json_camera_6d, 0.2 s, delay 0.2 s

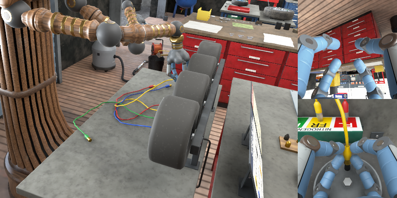R 174 -111 1544, 12 90 41, 89 -28 35, 21, tips 0 -21 174, 21 0 174, 2 20 175, -20 -3 175. L -51 -526 2193, 36 50 79, -93 16 33, 47, tips 0 34 179, 33 0 178, 0 -33 179, -33 0 178. Base. Camera 829, 10 -88 -47
{"right": {"position": [0.174, -0.111, 1.544], "rotation": [-0.435, -0.329, 0.838, 0.893, -0.279, 0.354], "gripper": 0.021, "thumb": [0.000, -0.021, 0.174], "index": [0.021, 0.000, 0.174], "middle": [0.002, 0.020, 0.175], "ring": [-0.020, -0.003, 0.175]}, "left": {"position": [-0.051, -0.526, 2.193], "rotation": [-0.038, 0.851, -0.524, -0.930, 0.161, 0.329], "gripper": 0.047, "thumb": [0.000, 0.034, 0.179], "index": [0.033, 0.000, 0.178], "middle": [0.000, -0.033, 0.179], "ring": [-0.033, 0.000, 0.178]}, "base": [0.000, 0.000, 0.000]}

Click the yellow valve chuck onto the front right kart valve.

{"right": {"position": [0.175, -0.110, 1.545], "rotation": [-0.434, -0.329, 0.839, 0.893, -0.278, 0.354], "gripper": 0.030, "thumb": [0.000, -0.025, 0.174], "index": [0.024, 0.000, 0.174], "middle": [0.002, 0.024, 0.175], "ring": [-0.025, -0.003, 0.175]}, "left": {"position": [-0.050, -0.526, 2.193], "rotation": [-0.039, 0.851, -0.523, -0.930, 0.160, 0.329], "gripper": 0.047, "thumb": [0.000, 0.034, 0.179], "index": [0.034, 0.000, 0.179], "middle": [0.001, -0.034, 0.179], "ring": [-0.033, 0.000, 0.178]}, "base": [0.000, 0.000, 0.000]}
